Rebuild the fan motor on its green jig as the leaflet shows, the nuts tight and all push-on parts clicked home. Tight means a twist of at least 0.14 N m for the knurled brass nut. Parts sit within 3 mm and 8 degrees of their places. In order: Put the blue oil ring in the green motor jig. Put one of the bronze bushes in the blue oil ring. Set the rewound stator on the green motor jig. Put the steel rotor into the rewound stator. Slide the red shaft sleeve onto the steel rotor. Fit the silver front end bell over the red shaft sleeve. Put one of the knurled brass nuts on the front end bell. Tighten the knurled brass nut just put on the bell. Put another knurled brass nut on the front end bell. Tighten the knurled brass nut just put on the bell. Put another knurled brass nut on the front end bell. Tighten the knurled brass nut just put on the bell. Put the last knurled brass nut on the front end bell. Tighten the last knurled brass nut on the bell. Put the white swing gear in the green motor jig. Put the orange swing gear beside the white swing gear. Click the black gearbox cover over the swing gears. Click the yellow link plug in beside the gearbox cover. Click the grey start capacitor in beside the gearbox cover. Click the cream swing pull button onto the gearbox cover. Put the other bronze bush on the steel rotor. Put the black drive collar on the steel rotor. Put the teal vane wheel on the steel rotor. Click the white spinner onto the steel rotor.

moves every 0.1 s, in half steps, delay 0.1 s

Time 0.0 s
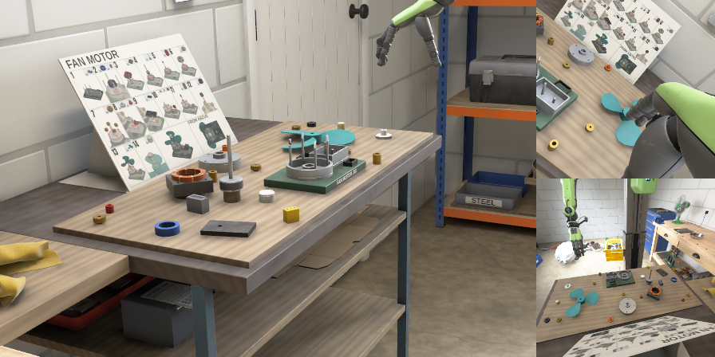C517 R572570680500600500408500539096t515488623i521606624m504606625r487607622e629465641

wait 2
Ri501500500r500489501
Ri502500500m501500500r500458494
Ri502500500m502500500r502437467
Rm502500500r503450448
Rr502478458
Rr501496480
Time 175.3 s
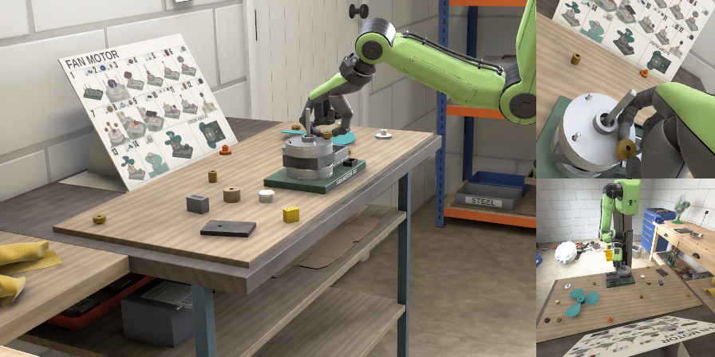C517 R526600640500600500428500569004t507534607i526561609m506545570r490542562e614576613

Rt509503498i495496498
Rt509503497i495495497
Rt508503497i496495497
R498502500t506504497
Rt504503498i500495498
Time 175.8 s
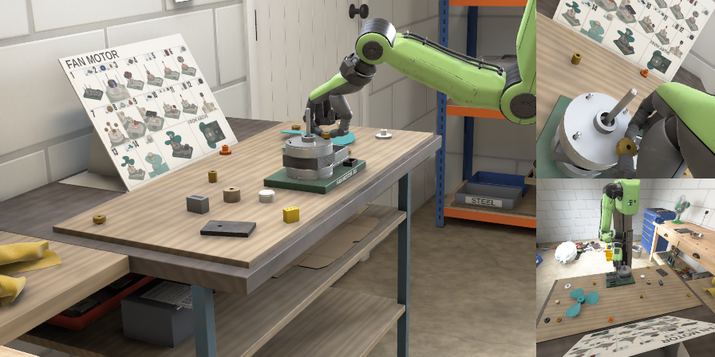C517 R526600640500600500428500569007t517531607i518563608m506545570r490542562e614576613

Rt502501499i500499499
Rt502498499i499503500
Rt502497499i499504500
hold
Rt500499500
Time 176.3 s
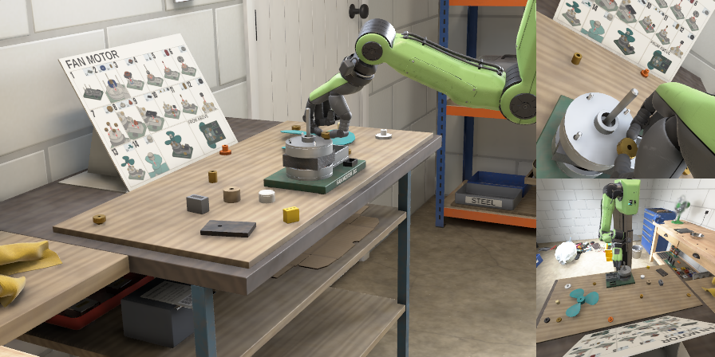C517 R526600639500600500428500569012t519529606i517566608m506545570r490542562e614576613

Ri501501500
Rt499500501
Rt500499500i500500499m500500501
Rt498498500i499500499m500499504r500498503
Rm500499505r500498504
Rt499504500i500496500
Rm500500501
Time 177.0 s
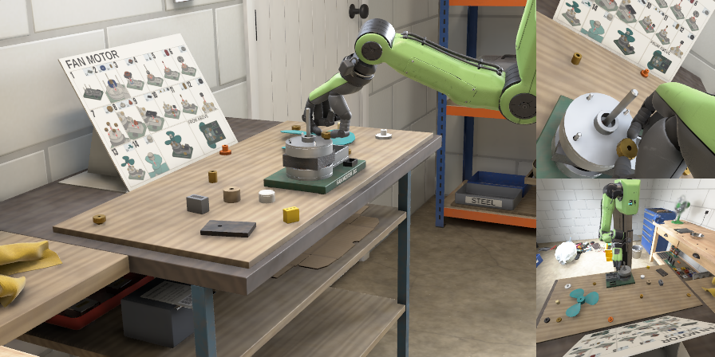C517 R526600640500600500428500569014t517526606i517567607m506543574r490540566e614576613

Ri500495500
Rt500498500i501495500
Rt500498500i500499500
Rt500501499i500498499m500500499r500500499
R500500498500500500500t501505498i501496497m500500497r500500497
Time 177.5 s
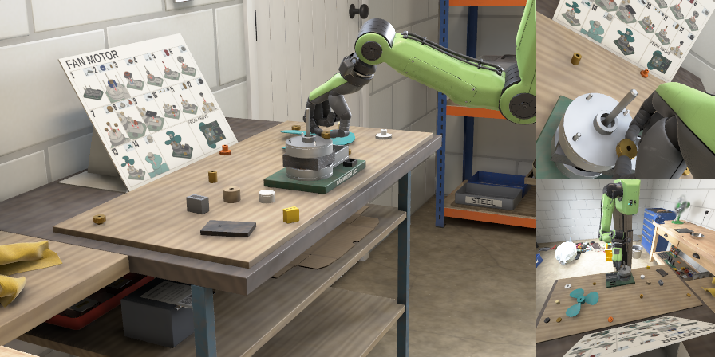C517 R526600640500600500428500569010t517528606i518563608m506543574r490540566e614576613

R500500498
Rt500505499i501494498m500500497r500500497
Rm500500497r500500497
Rm500500497
Rm500500497r500500497
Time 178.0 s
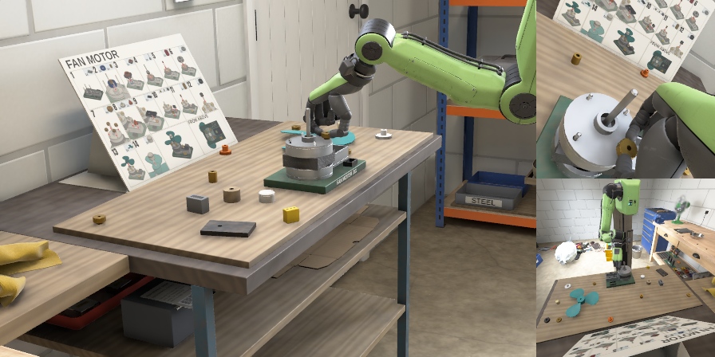C517 R526600640500600500428500569008t517530606i518562608m506543569r490540561e614576613

Rt501504498m500500497r500501497
hold
Rm500500497r500501497
hold
hold
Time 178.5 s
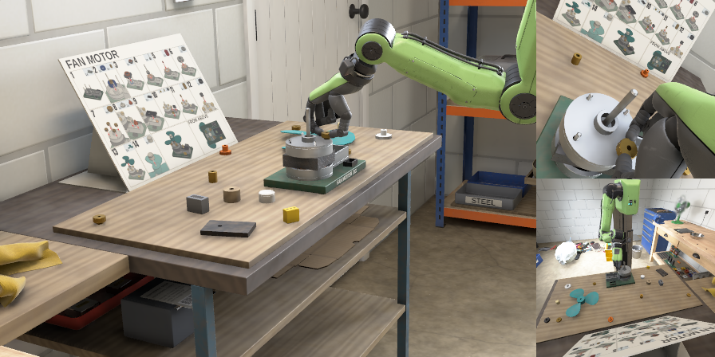C517 R526600640500600500428500569008t518530606i518563608m506544565r490541557e614576613

Rm500501498r500501499
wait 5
Ri501498499m500500501r500500501
Rt500498500i500504500m500500502r500499502
Rt499497500i501505500m500500503r500499503
Rt495498500i505503500m500500503
Rt490500500i509499500r500500502
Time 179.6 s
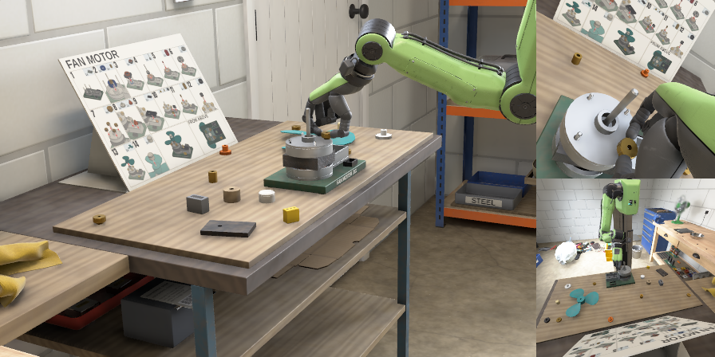C517 R526600639500600500428500569013t516528606i520567608m506544565r490542559e614576613

Rt488502500i511496500m500500502
Rt492503500i507495500r500500502
Rt498505500i502494499
Rt504508499i497492498m500500501
Rt506509498i495491497
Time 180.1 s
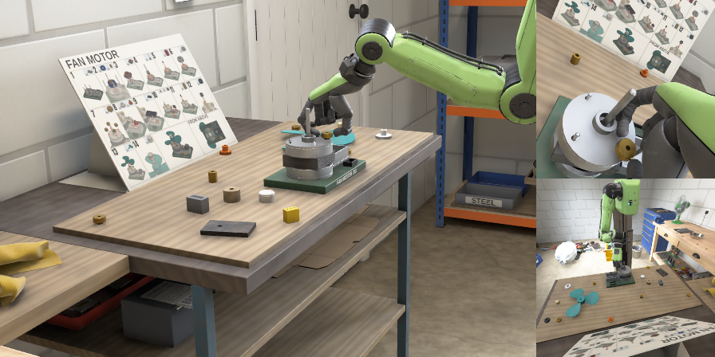C517 R526600640500600500428500569005t505532606i529561607m506544567r490542561e614576613

Rt506506498i496494498
Ri496495498m500500501r500500501
Rt507505498
Rt508505498i495496498
Rt509504497i495496497
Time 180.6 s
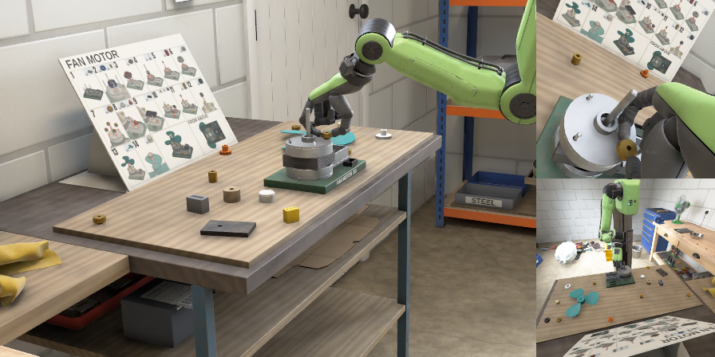C517 R526600639500600500428500569003t508534607i526560608m506544569r490542562e614576613

Rt509505497i494495497
Rt509505497i495494497
Rt508505496
Rt506506496
Rt502499499i499500500
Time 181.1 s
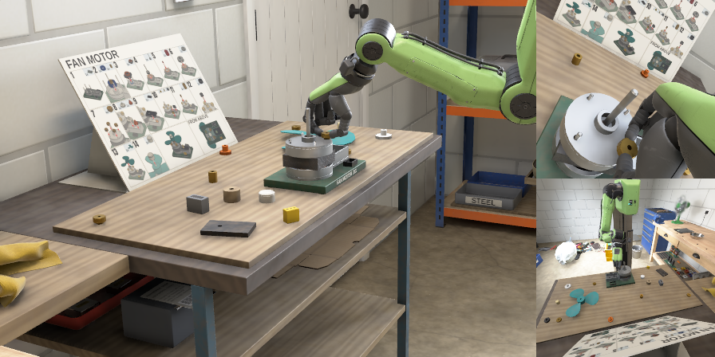C517 R526600639500600500428500569007t518531607i518563608m506544569r490542562e614576613

Rt502497499i499504500
hold
Rt497498500i502503500
Rt491500500i508500500m500500501
Rt487502500i512497500
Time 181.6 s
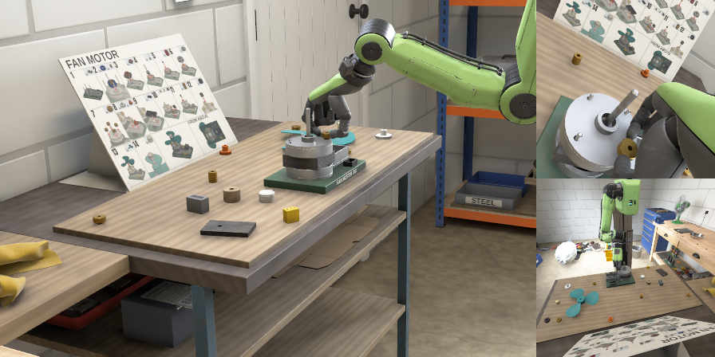C517 R526600639500600500428500569012t515528606i520567608m506544569r490542562e614576613

Rt488503500i510495500
Rt494504500i504494499
Rt501507499i498493498
Rt506509498i496491497
Rt507507499i496493498
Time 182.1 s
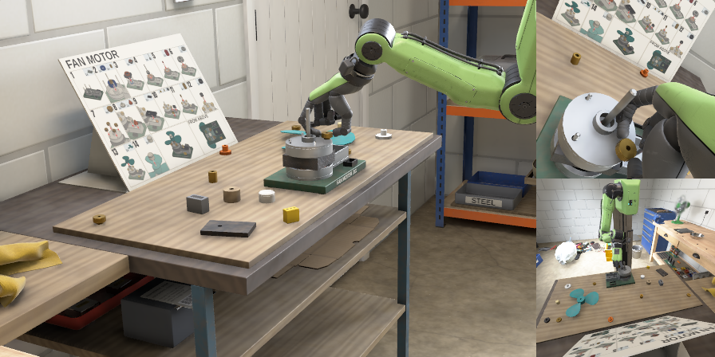C517 R526600640500600500428500569002t506534606i528559607m506544570r490542562e614576613

hold
Rt507504498i496495498
Rt508504497i495495497
Rt509504497i494496497
Rt510504497
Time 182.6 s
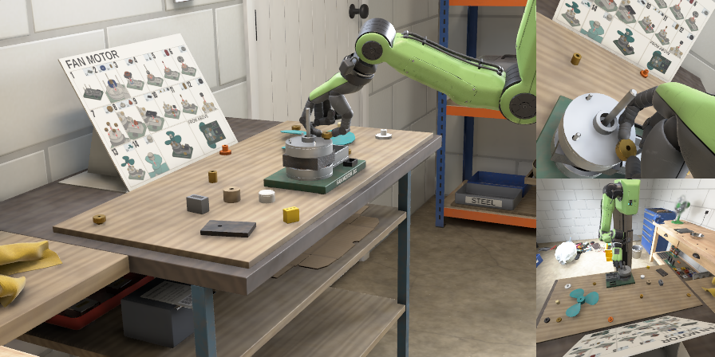C517 R526600640500600500428500569004t508533607i525561609m506544570r490542562e614576613

Rt510505497i495494497
Rt509505496
hold
Rt504499499i498499499
Rt504498499i499502499
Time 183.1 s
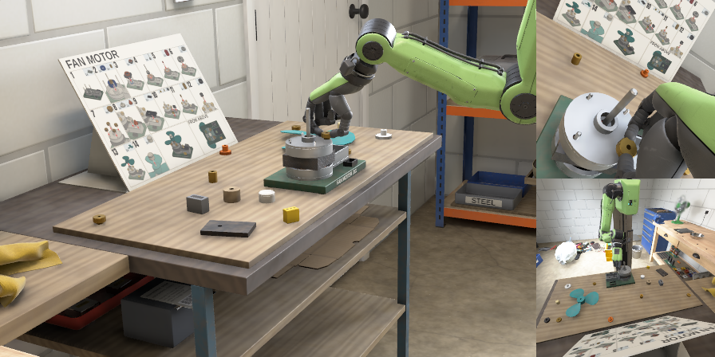C517 R526600640500600500428500569007t516531607i518563609m506544570r490542562e614576613

Rt503497499i498504499
Rt500497500i500503500
Rt494499500i505502500
Rt489501500i511498500
Rt487503500i512496500
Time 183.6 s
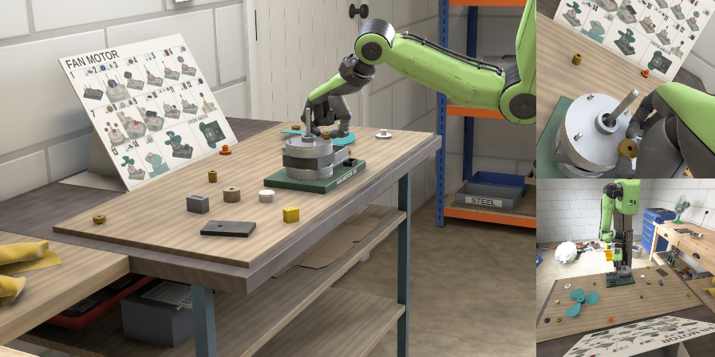C517 R526600639500600500428500569012t515528606i521567608m506544570r490542562e614576613

Rt491504500i507495500
Rt499506500i501494499
Rt504508499i496492498
Rt506508498i495491498
Rt506505498i496494498
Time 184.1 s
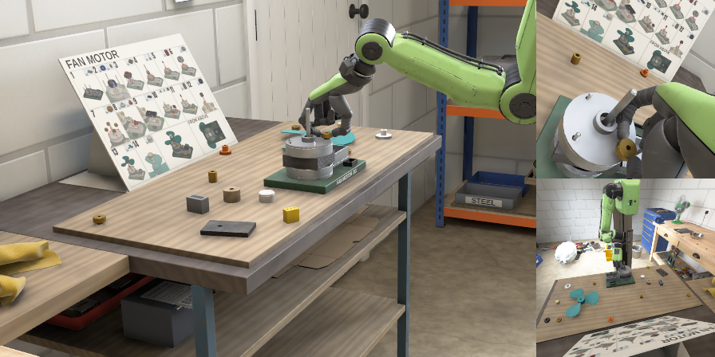C517 R526600640500600500428500569002t506535607i528559608m506544570r490542562e614576613

Ri497495498
Rt508504497i496495497
Rt508505497i495496497
Rt510504497i495496497
Rt510504497i494495497
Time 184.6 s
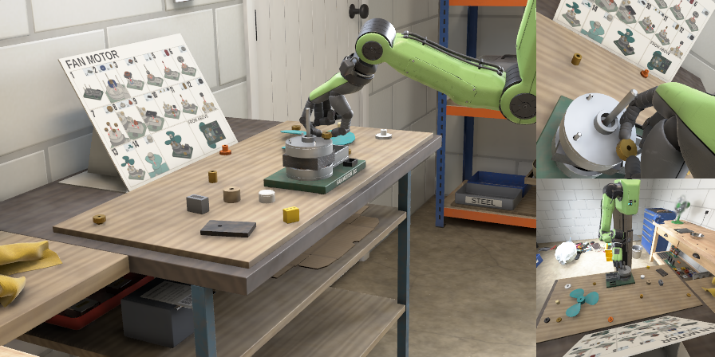C517 R526600639500600500428500569005t509533607i524562608m506544570r490542562e614576613

Rt510505497
Rt509505497i497493497
hold
Rt504498499i499501500
Rt504497499i499504500
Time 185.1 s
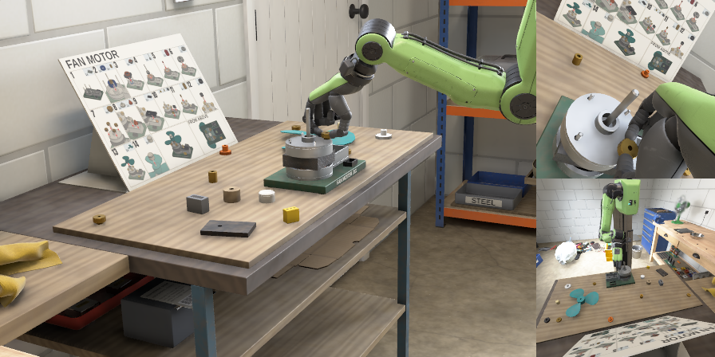C517 R526600639500600500428500569008t517531607i518563608m506544570r490542562e614576613

Rt502497499
Rt496499500i503503500
Rt490500500i508499499
Rt487502500i512496499
Rt489503500i509495500
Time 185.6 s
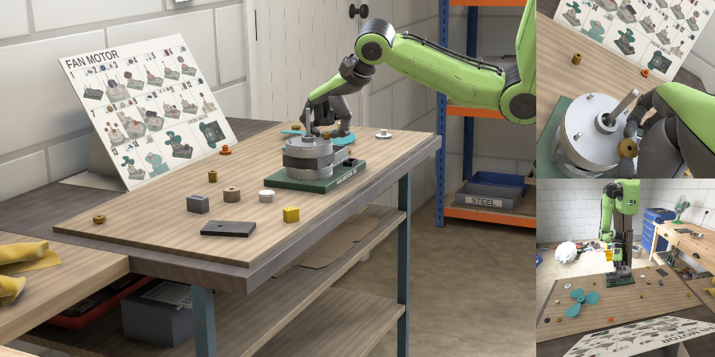C517 R526600639500600500428500569012t512528606i524566608m506544570r490542562e614576613

Rt496505500i504494500
Rt502507499i498493499
Rt506509498i495491497
Rt506506499
Rt506505499i496495498
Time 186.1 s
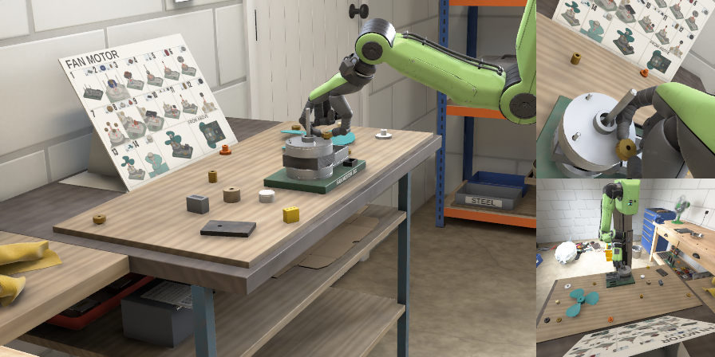C517 R526600640500600500428500569002t506535607i528559608m506544570r490542562e614576613

Rt507504498
Rt508504497i495496497
Rt509504497i495496497
Rt510504497i494495497
Rt511504497i495494497
Rt511504497i496493497
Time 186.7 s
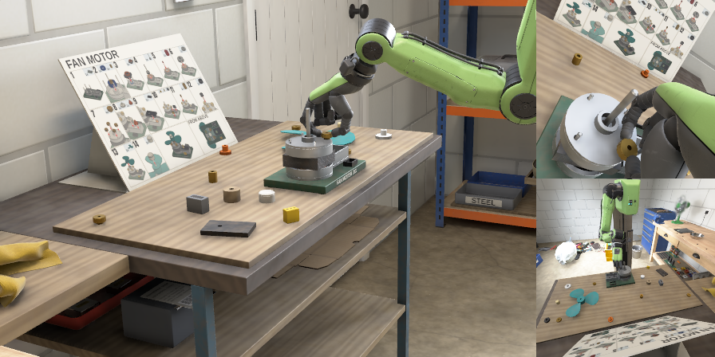C517 R526600639500600500428500569005t509533607i522563609m506544570r490542562e614576613

Rt510505497
Rt506505497i499493497
Rt503502498i499497498
Rt503498499i499503499
Rt502497499i499504499
